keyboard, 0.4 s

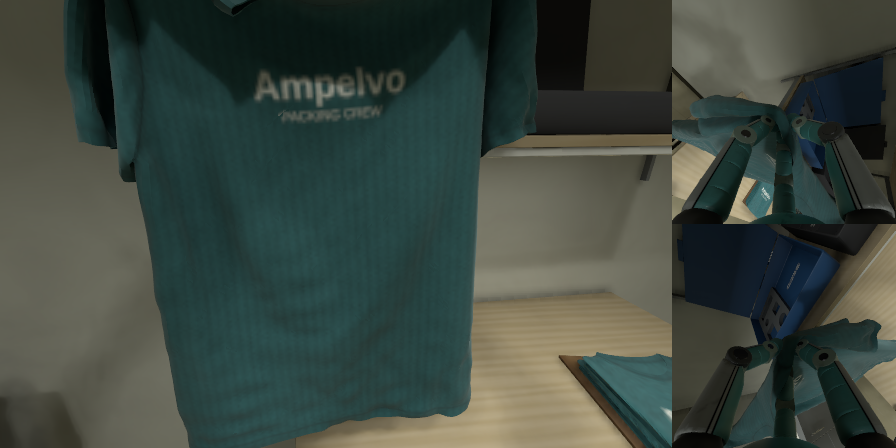R 180 -143 402, -24 47 85, 0 88 -48, 0, tips 0 -8 148, 4 4 147, -5 6 147. L -206 -143 347, 0 47 88, -14 -88 46, 0, tips 0 10 148, 4 -5 148, -5 -3 148. Base. Head -8 18. Camera 588, 0 31 95, 100 0 0

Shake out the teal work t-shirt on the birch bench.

R> r28 w1 z52 L> r27 z53
